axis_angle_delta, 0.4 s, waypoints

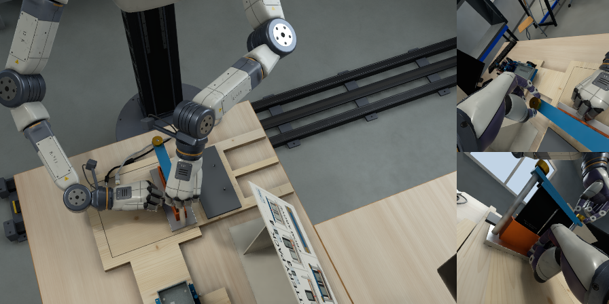R 541 -171 38, 18 63 -75, 19 73 66, 0, tips 21 44 80, 17 47 124, 6 44 74, -10 40 66, -23 39 60. L 627 -140 195, 0 0 -100, -82 57 0, 5, tips 3 -31 124, 26 -58 125, 6 -45 70, -10 -42 62, -22 -41 56. Camera 1143 -249 1340, -45 20 -87, 37 93 2

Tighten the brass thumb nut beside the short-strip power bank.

right position: -0.1 -0.1 -1.2; rotation: -0.88 0.48 -0.01 1.0; thumb: 0.0 0.0 0.0; index: 0.3 -1.5 -0.7; middle: 0.0 0.0 0.0; ring: 0.0 0.0 0.0; little: 0.0 0.0 0.0
left position: 0.3 -0.1 -0.2; rotation: 0.46 0.85 -0.26 0.1; gripper: 0.7; thumb: -0.5 0.1 0.0; index: 0.6 -0.2 0.0; middle: 0.0 0.0 0.0; ring: 0.0 0.0 -0.1; little: 0.0 0.0 0.0
